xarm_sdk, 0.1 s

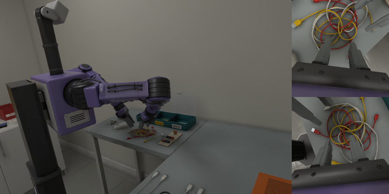R 455 -89 78, 1 60 -80, 100 -5 -2, 42. L 426 -1 80, 33 -32 -89, -66 -75 3, 42. Base. Camera -226 -1012 573, 59 76 -26, 76 -64 -12
right.set_servo_cartesian([455.1, -89.5, 78.3, -178.6, -36.9, 86.2])
right.set_gripper_position(383)
left.set_servo_cartesian([426.0, -1.2, 80.5, 178.2, -27.2, -40.8])
left.set_gripper_position(381)
base.move(0.0, 0.0, 0.0)

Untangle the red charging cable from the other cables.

right.set_servo_cartesian([467.3, -69.5, 75.7, -179.5, -40.1, 94.8])
left.set_servo_cartesian([451.8, 3.2, 76.2, 178.4, -29.0, -52.9])
base.move(0.1, 0.0, 0.0)
